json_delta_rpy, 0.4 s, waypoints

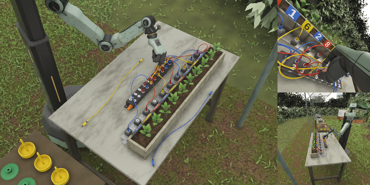R 477 -497 943, -21 -3 -98, 10 -99 1, 11, tips 19 35 149, 21 77 150, 7 53 90, -13 48 80. Base. Camera -380 -1541 2270, 36 52 -77, 83 -56 0

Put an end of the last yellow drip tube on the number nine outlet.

{"arm": {"position": {"x": 1.5, "y": 35.8, "z": -3.1}, "rotation": {"roll": -1.8, "pitch": 14.6, "yaw": 25.0}, "thumb": {"thumb_x": -0.3, "thumb_y": -0.4, "thumb_z": 0.0}, "index": {"index_x": -0.3, "index_y": 0.3, "index_z": 0.0}, "middle": {"middle_x": -0.1, "middle_y": 0.0, "middle_z": 0.1}, "ring": {"ring_x": 0.0, "ring_y": -0.6, "ring_z": -0.7}}, "base": {"forward": 0.1, "left": 0.0, "turn_left": 0.0}}
